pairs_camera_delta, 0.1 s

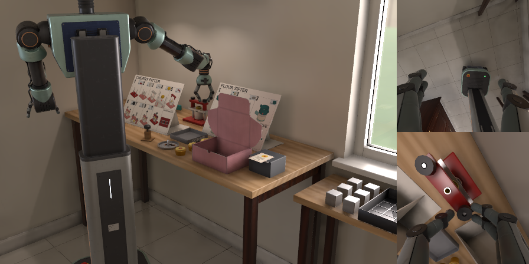R 34 -192 2551, 1 95 32, 98 -7 16, 30, tips 0 -24 146, 12 23 147, -12 23 147. L -815 -101 2293, 1 95 32, 93 -13 35, 126, tips 0 75 145, 12 -74 147, -12 -74 147. Base. Camera 796, -1 -95 -32

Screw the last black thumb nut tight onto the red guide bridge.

R: position x=+1 y=+0 z=-1 rotation rx=+0.0 ry=-28.4 rz=-9.7 grip=-1 thumb thumb_x=+0 thumb_y=+0 thumb_z=+0 index index_x=+0 index_y=+0 index_z=+0 middle middle_x=+0 middle_y=+0 middle_z=+0 | L: position x=+0 y=+0 z=+0 | base forward=+0 left=+0 turn_left=+0.0
